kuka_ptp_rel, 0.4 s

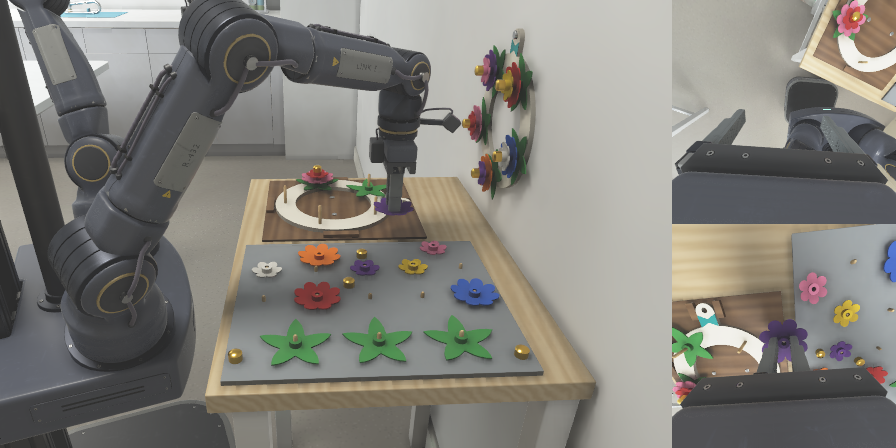R joints -20 36 -6 73 -16 77 38, 533 -131 77, 0 0 -100, -31 -95 0, 17. L joints -17 -11 -2 91 -20 104 10, 299 278 252, 0 0 -100, 0 -100 0, 110. Torso joints 401. Base. Camera 127 -875 473, 33 82 -47, 93 -37 1

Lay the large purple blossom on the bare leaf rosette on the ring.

R: PTP_REL {A1 -6.53, A2 10.16, A3 1.29, A4 -12.34, A5 1.11, A6 4.62, A7 6.91}
R: GRIP(15.0)
